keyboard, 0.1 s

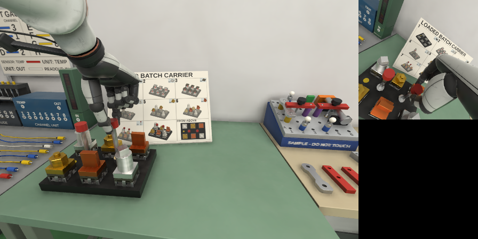R -186 190 422, 0 100 2, 10 -2 99, 13, tips 22 43 176, 22 89 178, 9 64 89, -14 61 79, -31 60 73. Base. Camera 1180, 0 40 92, 100 1 0

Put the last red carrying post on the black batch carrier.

> f1 x13
